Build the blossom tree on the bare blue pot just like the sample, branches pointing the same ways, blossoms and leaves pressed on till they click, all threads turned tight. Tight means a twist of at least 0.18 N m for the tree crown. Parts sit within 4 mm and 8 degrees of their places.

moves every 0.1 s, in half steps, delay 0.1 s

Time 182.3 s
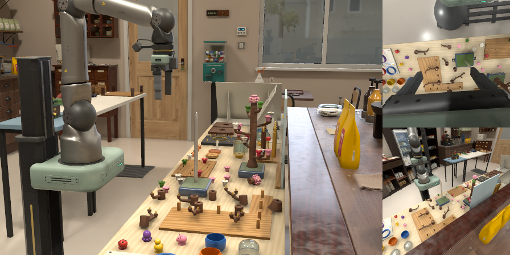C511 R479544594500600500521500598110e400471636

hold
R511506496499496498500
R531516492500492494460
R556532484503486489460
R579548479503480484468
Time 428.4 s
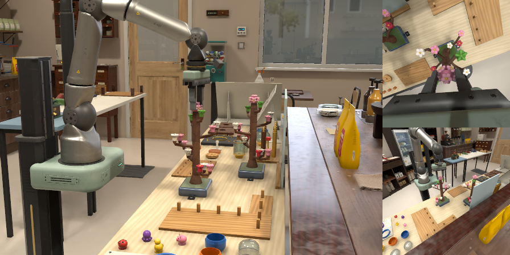C511 R505558620501600499451500413038e419472629

hold
R500500500500500500496
hold
R500500500500508500496
R500500500500542500500
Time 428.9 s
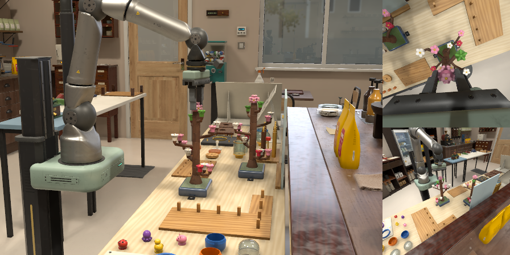C511 R505558619501600499451500413036e419472629

R500500500500580500505
R501500502500598500500
R501500502500600500500
R501500502500600500500
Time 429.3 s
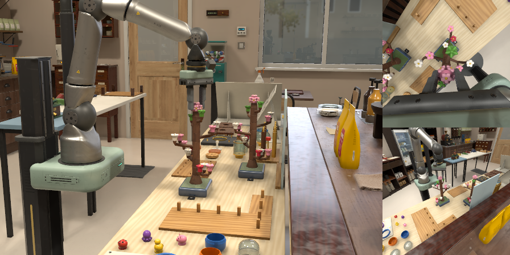C511 R505558619500600499415500448036e419472629

R501500502500600500500
R501500502500600500500
R501498502500600500500
R501498502500600500500
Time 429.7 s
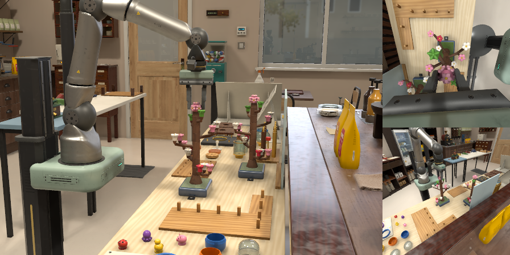C511 R505558619500600499401500512036e420472630

R501498502500600500500
R501498502500600500500
R501498502500600500500
R501498502500600500500
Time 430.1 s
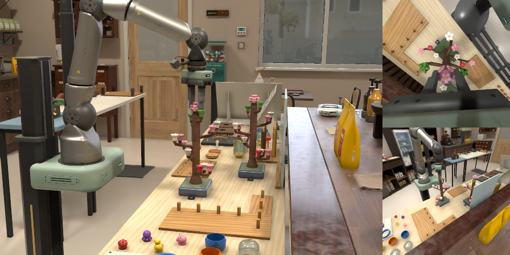C511 R505558619499600500444500583036e420472630

R501498502500600500500
R503498501500600500500
R503498501500600500500
R503498501500600500500
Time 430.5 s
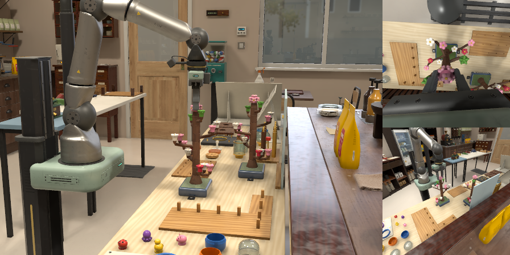C511 R505558620499600500516500599036e420472630

R503498501500600500500
R503498501499600498500
R503498501499600498500
R502498499500602500500
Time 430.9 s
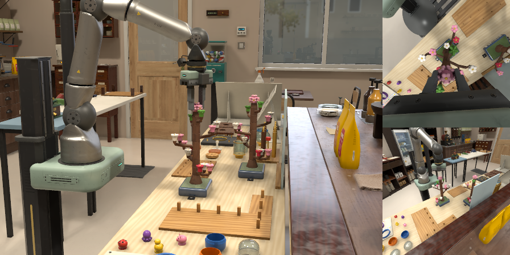C511 R505558620499600501580500561036e420472630

R502498499500602500500
R501498502500602500500
R501498502499604498500
R502498499499604498505
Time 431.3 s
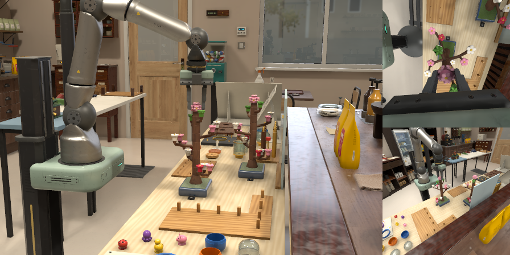C511 R505558620500600501600500490037e420472631

R502498499500598500505
R499500498500564500500
R500500500
R500500500500504500505
